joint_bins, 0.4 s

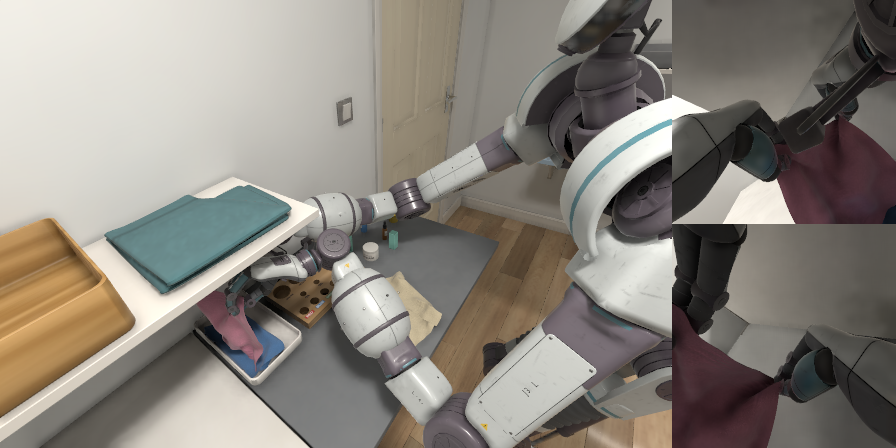R joints 68 14 -50 77 52 -13 -9, 908 170 219, 54 55 -63, 45 45 77, 0, tips 18 48 154, 30 59 154, 5 60 154. L joints 44 16 -35 110 -57 -91 63, 747 215 215, 52 53 -67, -47 -48 -75, 0, tips 22 -52 150, 29 -69 153, 6 -68 152. Torso joints 484. Base. Camera 352 606 755, 28 -78 -57, -96 -27 -9

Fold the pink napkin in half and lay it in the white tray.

128 128 128 128 128 128 128 0 128 128 128 128 128 128 128 128 128 128 128 128 128 128 128 127 0 128 128 128 128 128 128 128 128 128 128 128 128 128
